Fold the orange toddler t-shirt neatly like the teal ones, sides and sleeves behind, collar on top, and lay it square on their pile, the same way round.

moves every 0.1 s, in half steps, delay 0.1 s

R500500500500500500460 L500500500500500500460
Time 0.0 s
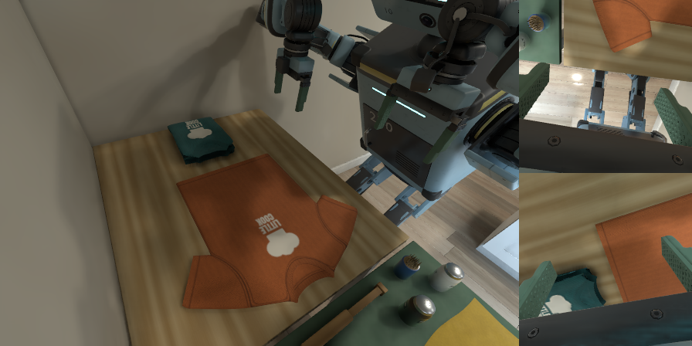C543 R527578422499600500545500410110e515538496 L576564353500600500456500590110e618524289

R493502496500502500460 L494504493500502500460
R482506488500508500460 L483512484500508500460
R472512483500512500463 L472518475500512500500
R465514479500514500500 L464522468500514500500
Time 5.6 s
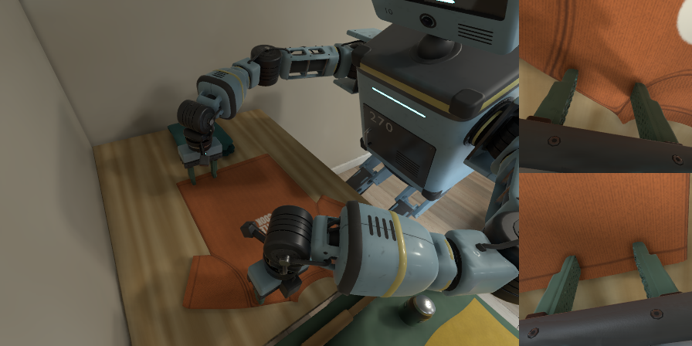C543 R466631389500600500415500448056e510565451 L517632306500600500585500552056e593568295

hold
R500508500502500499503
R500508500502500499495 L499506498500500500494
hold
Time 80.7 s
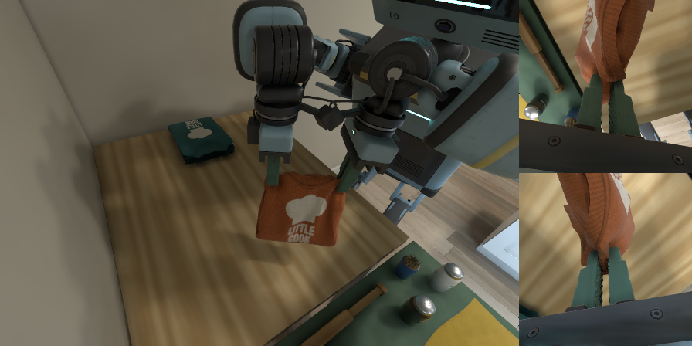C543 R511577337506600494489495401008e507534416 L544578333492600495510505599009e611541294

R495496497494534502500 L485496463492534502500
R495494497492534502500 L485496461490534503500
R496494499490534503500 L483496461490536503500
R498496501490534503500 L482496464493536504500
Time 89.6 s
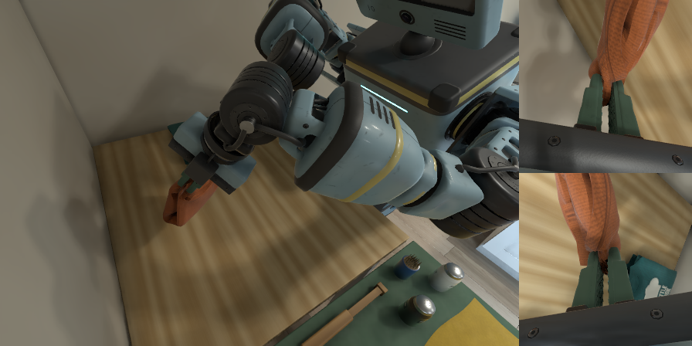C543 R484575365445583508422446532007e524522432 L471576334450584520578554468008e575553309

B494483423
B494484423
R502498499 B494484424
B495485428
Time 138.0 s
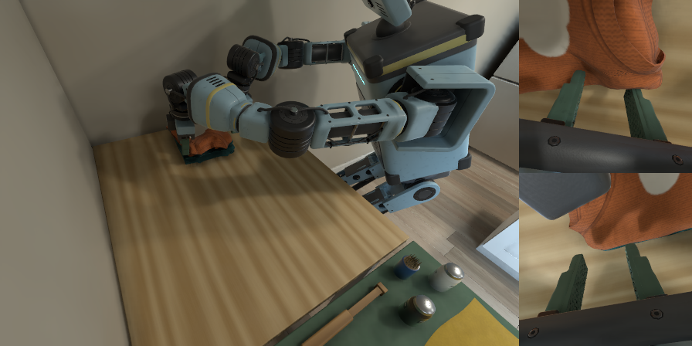C543 R484609430483599499448492585041e535568493 L449621411487599508533512406042e523570368

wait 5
L499508502498500499505
L497508505498500499510
L498508507498500499500
L498506509498500499505
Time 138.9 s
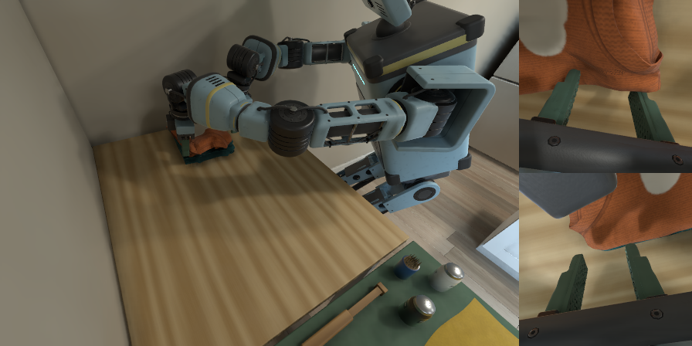C543 R483609430483599499448492585041e535568493 L449621411488599507533511406052e523570369

L498506509498500499500
L498506509498500499505
L498506509
L498506509498500499505
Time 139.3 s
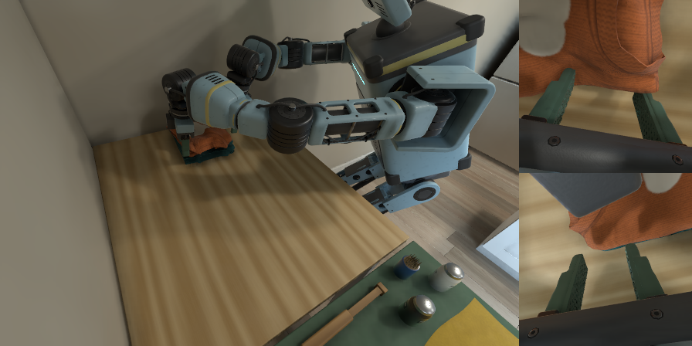C543 R483609430483599499448492585041e535568493 L448621412489599506534510406061e522569371

L498506509
L498506507
L497506505
hold
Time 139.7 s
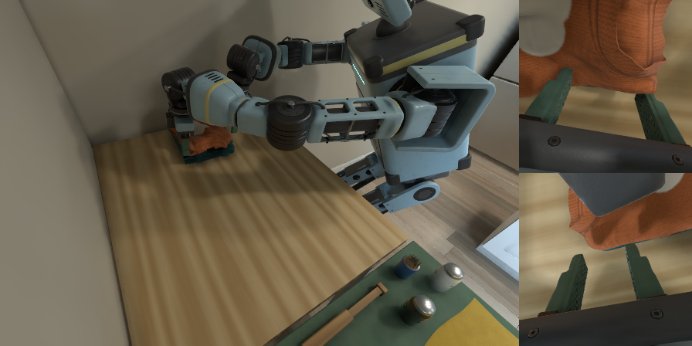C543 R484609430483599499448492585041e535568493 L448621413489599505534508406066e522569373

L499506504
hold
hold
L499502504507502504500
L499500504519502509500
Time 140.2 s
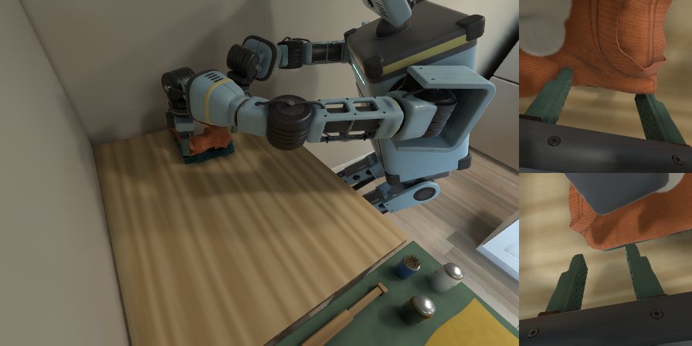C543 R484609430483599499448492585041e535568493 L448621414489599506533509406066e522569373

L500496500526498511500
L499494498528494511500
L497494497524486512500
L495496497520478511500
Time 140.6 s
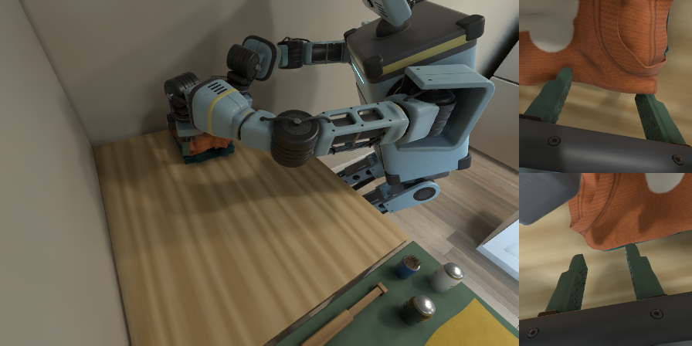C543 R483609430483599499448492585041e535568493 L448619413480595523535528411066e524572363

L493500496512472507500
L491502496505468503500
L491506498493470498500
L494508500488476493500
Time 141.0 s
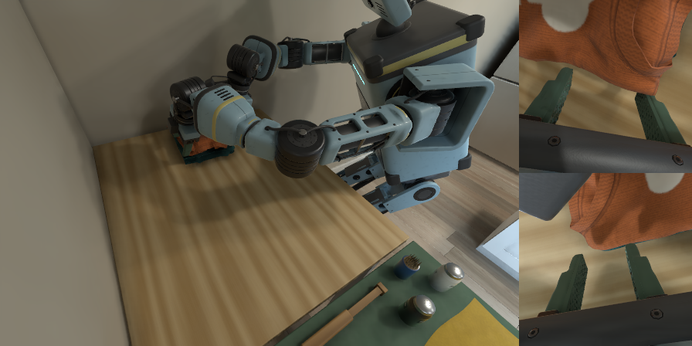C543 R484609430483599499448492585041e535568493 L446618412471593523551535422066e527574356

L496508501490486494500
L499506502
hold
hold
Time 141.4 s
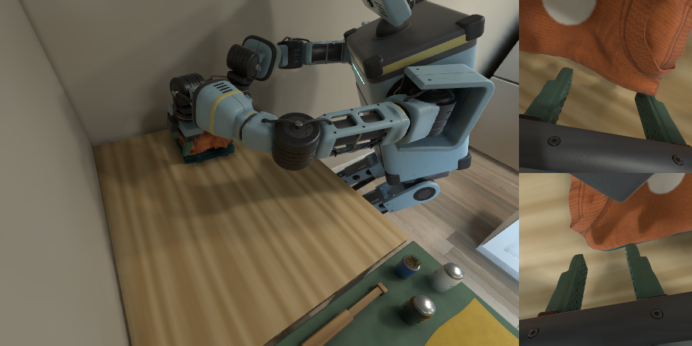C543 R483609430483599499448492585041e535568493 L446619412473595514559528424066e525573361

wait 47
L499508502496500495500
L501510502491502490497
L503510503492508492500
L504508505495512495500
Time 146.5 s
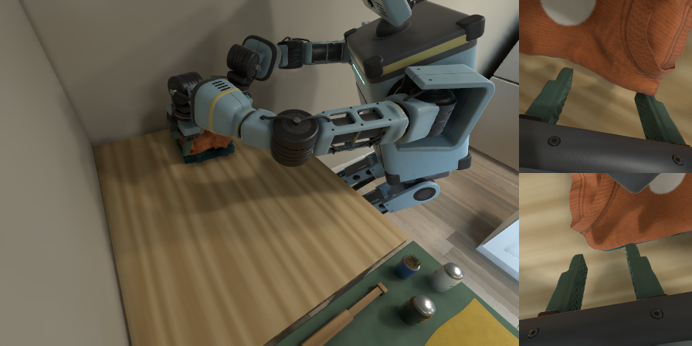C543 R484609430483599499448492585041e535568493 L446620412476596511559524423063e524572364

L505508503495516497500
L505508503495516497497
L503510503492512494500
L503512503487506491500
